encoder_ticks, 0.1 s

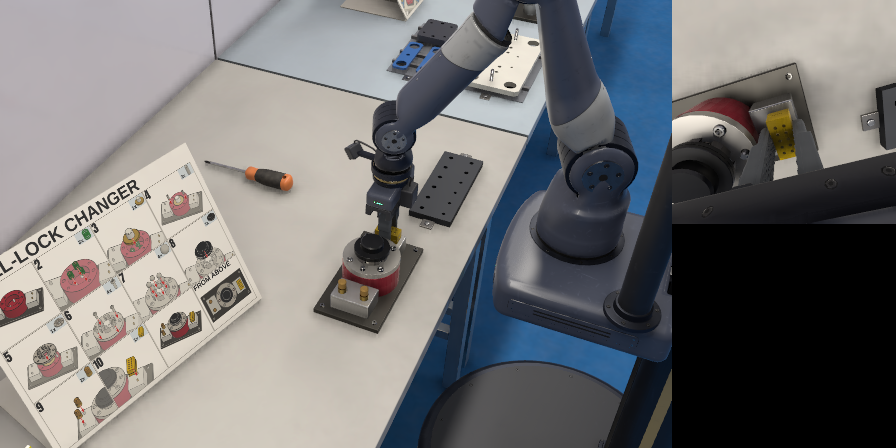R joints -21 30 113 0 36 22, 372 119 58, 0 0 -100, -1 -100 0, 21. Torso joints 534. Base. Camera 4 1190 1069, 30 -69 -66, -91 -40 0
1811,2391,3338,2047,2462,2294,21,534,0,0,2048

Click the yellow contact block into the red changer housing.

1812,2387,3337,2046,2467,2293,36,535,0,0,2048
